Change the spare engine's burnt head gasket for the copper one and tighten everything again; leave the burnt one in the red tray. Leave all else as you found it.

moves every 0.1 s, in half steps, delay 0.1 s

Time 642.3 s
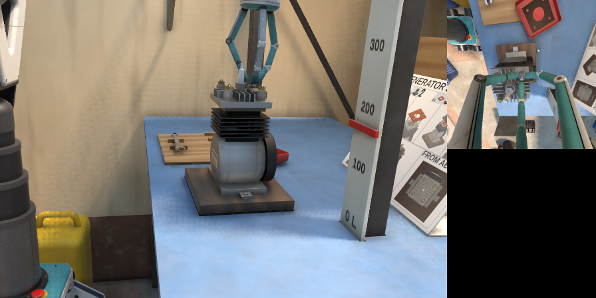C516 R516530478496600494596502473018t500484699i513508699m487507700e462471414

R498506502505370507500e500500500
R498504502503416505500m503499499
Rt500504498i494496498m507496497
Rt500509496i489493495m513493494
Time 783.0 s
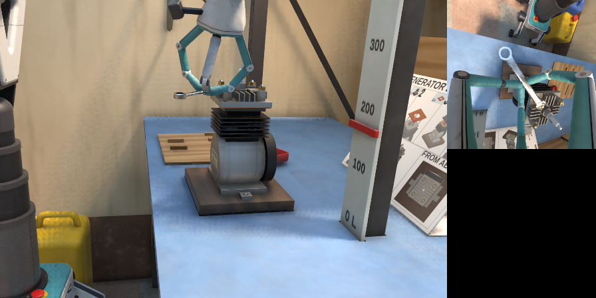C516 R491539440485594530515472595006t500496666i515509668m494503667e426470370

R479496512498516500500
R479496512500516500500
R479496512500516500500
R479496512500516500500
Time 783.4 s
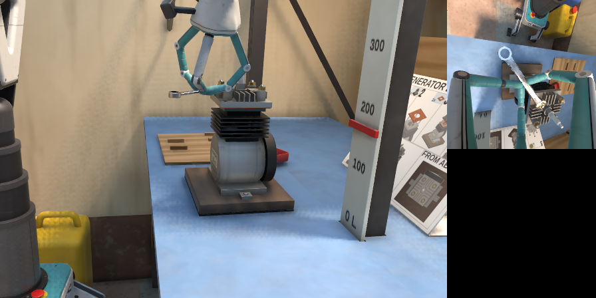C516 R490539441487594531523472593006t500496666i515509668m494502667e425470369

R479496512500516500500
R479498514500516498500
R479496514498516498500
R481496515498516498500
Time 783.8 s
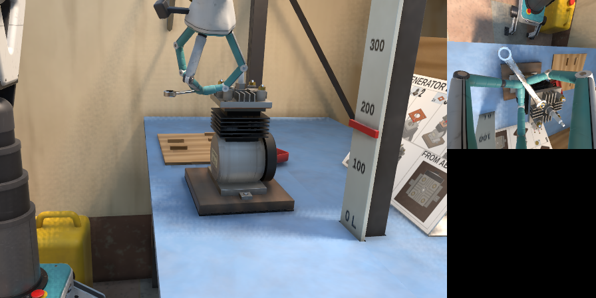C516 R489539442490594533531472591006t500496666i515509668m494502667e423471368

R481496517498516500500
R481498517500516500500
R498496502500496500500
hold
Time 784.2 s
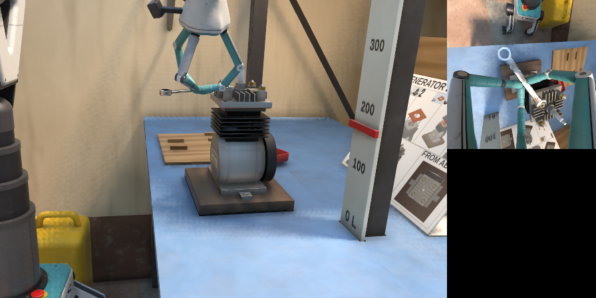C516 R488539443493594533539472588006t500496666i515509668m494502667e421471367

hold
hold
R498496502
hold
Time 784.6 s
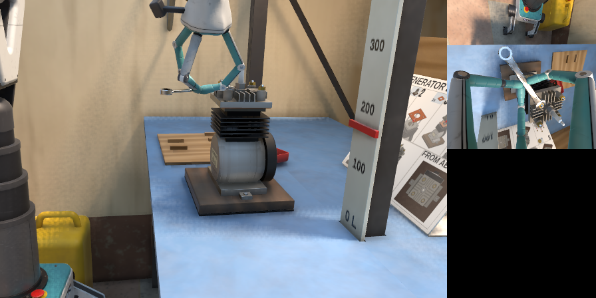C516 R488539443491594533534472590006t500496666i515509668m494502667e422471367

hold
R502496498502492500500
R505496495504488501500
R503498494
R499498494500494500500
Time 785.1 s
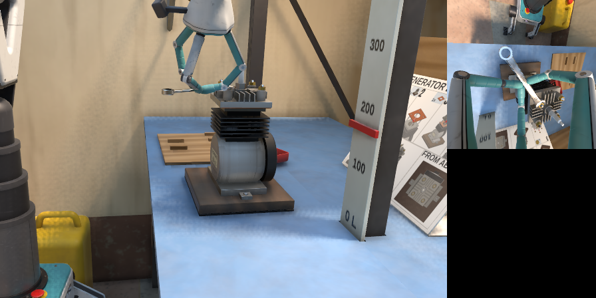C516 R488539442489594534531471591006t500496666i515509669m494503667e422471368

R495498493
R493496493
R493496493
R491496492
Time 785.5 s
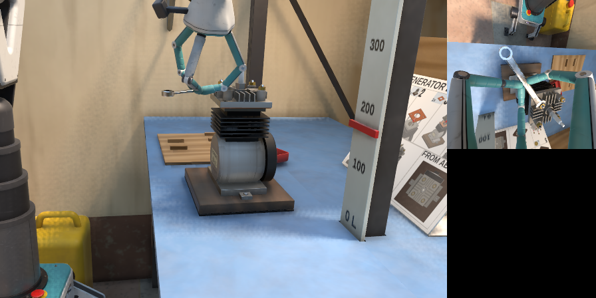C516 R488539441488594533529471591006t500496666i515509669m494503667e422472368

R491494492
R492494490
R492492490
R492494490
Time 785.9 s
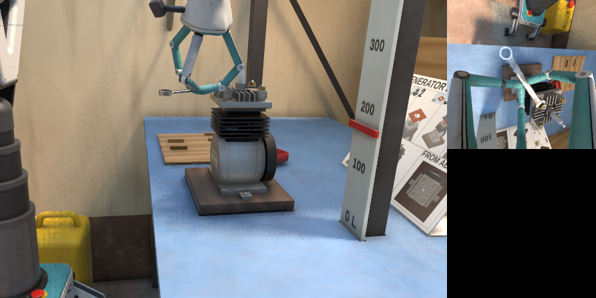C516 R487538439489594533529471591006t500496666i515509669m494503667e421472367

R493494495
hold
hold
hold
R498484502
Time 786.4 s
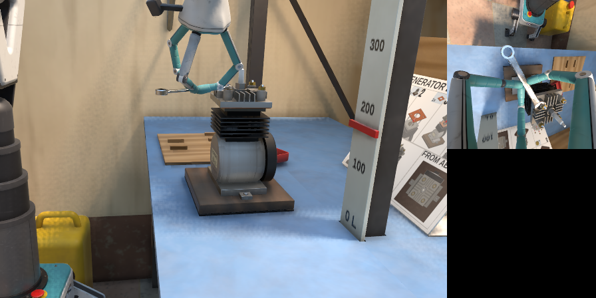C516 R486538438489594533529471591006t500496666i515510669m494502667e419472366

R498466502
R497432504500496500500
R501408508500484500500
R513404529500446502500e562454548
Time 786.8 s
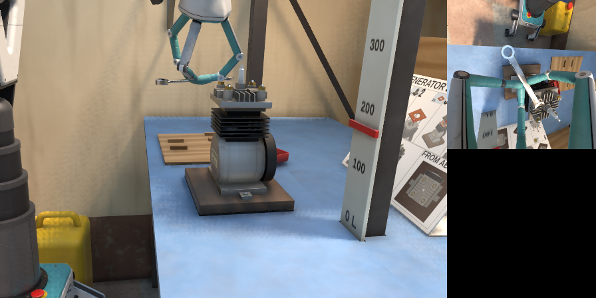C516 R486532438488594533528471592006t500496666i515510669m494502667e420472366

R530416556500402500500e606442587
R547444586500370502500e640444625
R555468608500356500500e649454654
R553486618500352500500e640470668
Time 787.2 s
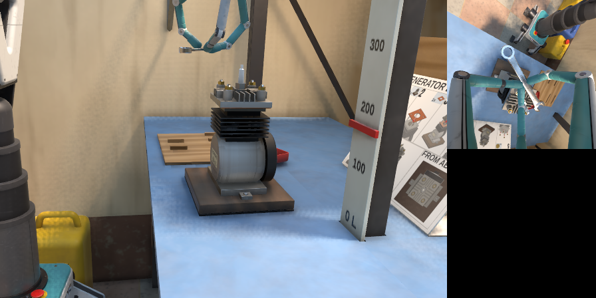C516 R491520446473593523478471593005t500496666i515510669m494502667e433463377

R552494624500352500500i492494495e619464681
R551496623500352500500e598460687
R549496623500352500500e572450686
R547496620500350500500e551456678
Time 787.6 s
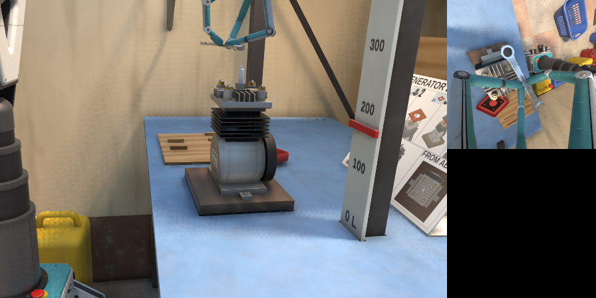C516 R500519463464593495417470547005t500496666i515509669m494502667e455457406

R545496618500350498500e535464663
R544496616500350498500
R542496614500350498500
R543496612500350498500
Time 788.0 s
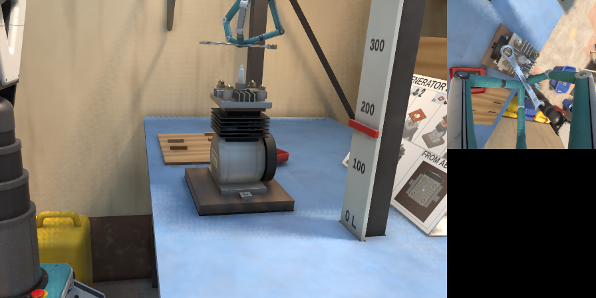C516 R509519481479593470410470469005t500496666i515509669m494502667e462450434

R541500609500350498500
R537518598500352498500
R530540583500354498500
R517564554500366498500
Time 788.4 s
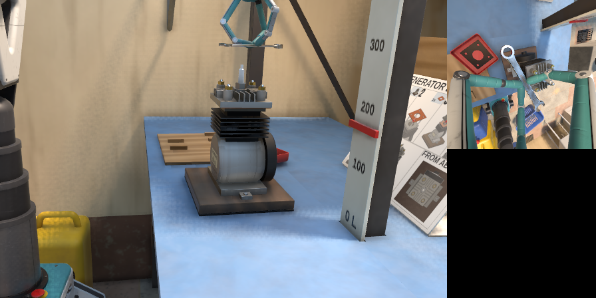C516 R518520497508593465462471412005t500496666i515509669m494502667e463448447

R507576528500386500500
R498570510500424500500
R497556504
R497542504
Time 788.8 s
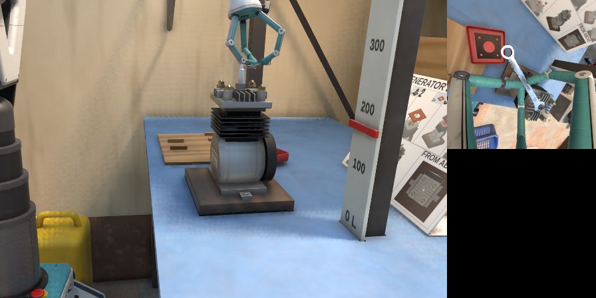C516 R521532502527593475518470406005t500496666i515509669m494502667e464451441

R497532504
R495520503502500500500
hold
hold
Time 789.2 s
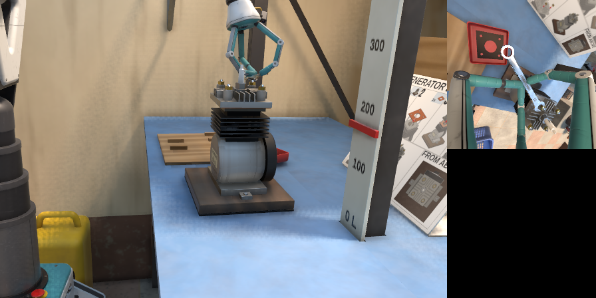C516 R521538503527593477521471407005t500496666i515509669m494502667e464454440

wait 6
R498498500498500500500
R501500496496498499500
R501502494
R501502492
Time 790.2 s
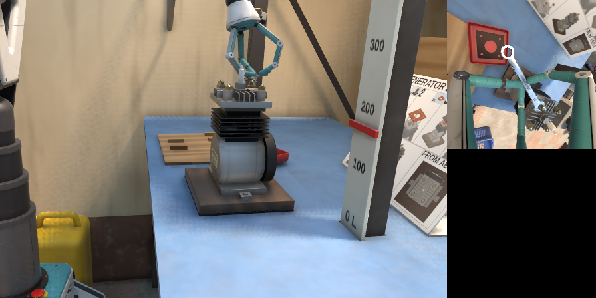C516 R521538503527593477521471407005t500496666i515509669m494502667e465454440

R499500492
R497500493
R494498497
R494498499
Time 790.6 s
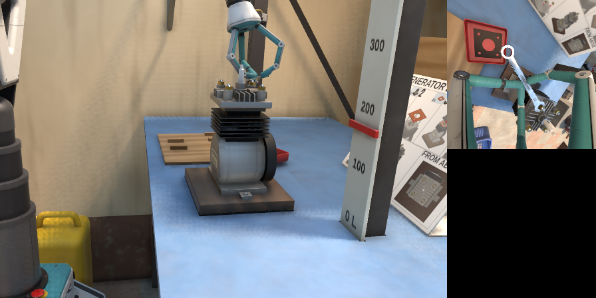C516 R521539501528593476522470407005t500496666i515509669m494502667e464454439

R492496501498498500500
R488498500498492500500
R484496501498486500500
R479496502500482500500
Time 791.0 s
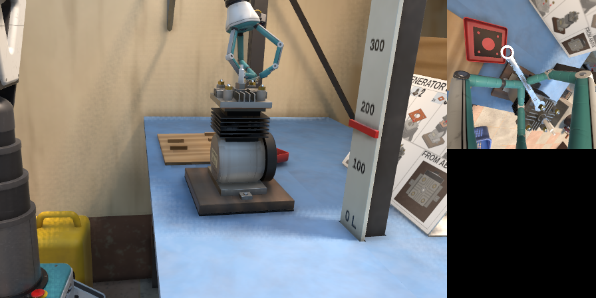C516 R521539501528593476523469408005t500496666i515509669m494502667e464454438

R480496500500482500500
R480498500500482500500
R482498501500480500500
R482498501500480500500
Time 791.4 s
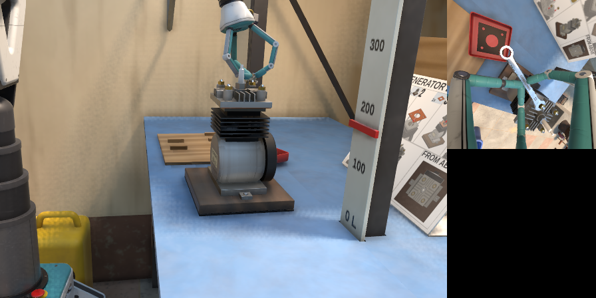C516 R518539501530593479532469410006t500496666i515509669m494502667e464453435

R482496499500480500500
R484496497500482500500
R485498495500480500500
R483498495500480500500
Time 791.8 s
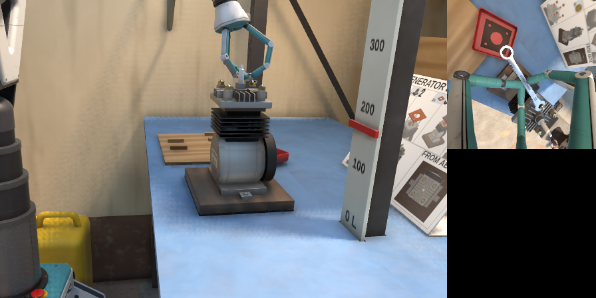C516 R516539500533593482542469415005t500496666i515509669m494502667e463453431

R487498495
R494498497500496500500
R503498494
R505498493
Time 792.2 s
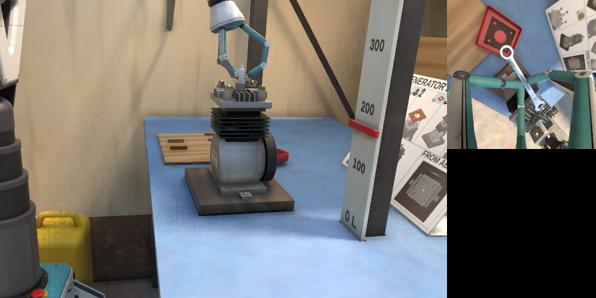C516 R514539500534593485549469418006t500496666i515509669m494502667e462453428

R504498491
R501498492
R501498494
R498498498
